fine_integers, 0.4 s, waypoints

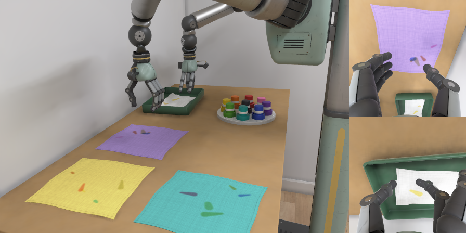R 556 -230 64, -1 0 -100, -16 99 0, 42, tips 0 -34 145, 23 102 129, 0 26 146, -23 103 129. L 511 277 132, 0 1 -100, 100 4 0, 69, tips 0 44 145, 23 -43 146, 0 -42 146, -23 -43 147. Base. Camera -53 1169 443, 42 -84 -33, -90 -44 -4
55612,-23027,6354,2476,-31220,47,4249,0,-3429,14520,2303,10232,12912,0,2590,14639,-2303,10317,12868,51137,27734,13195,-21757,-22559,-31,6878,0,4414,14468,2303,-4251,14649,0,-4234,14643,-2303,-4251,14662,0,0,0

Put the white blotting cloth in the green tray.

55459,-22707,5794,2471,-31223,46,4031,0,-2977,14483,2303,10337,12906,0,2715,14636,-2303,10199,12872,51136,27729,13198,-21758,-22561,-31,6912,0,4457,14469,2303,-4271,14650,0,-4271,14644,-2303,-4317,14663,3,4,-4
